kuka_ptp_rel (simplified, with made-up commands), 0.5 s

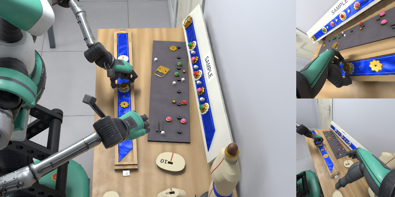R joints 74 97 -53 123 128 -61 -6, 391 -242 278, -21 37 -91, 80 60 6, 96, tips 15 -12 123, 21 106 124, 4 106 125, -13 107 122, -28 104 102. L joints 64 66 -86 137 23 -87 99, 400 200 32, 0 0 -100, -92 -38 0, 17, tips 17 -23 108, 17 -66 108, 6 -45 63, -10 -43 56, -22 -42 51. Torso joints 207. Base. Camera 394 -1116 1305, 6 70 -71, 100 -6 2

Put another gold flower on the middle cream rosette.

L: PTP_REL {A1 -0.28, A2 -0.14, A3 -0.17, A4 -0.36, A5 -0.40, A6 0.29, A7 0.10}
L: GRIP(1.8)
L: SET_thumb({thumb_x -1.2, thumb_y -0.7, thumb_z 0.0})
L: SET_index({index_x -0.5, index_y -0.2, index_z 1.4})
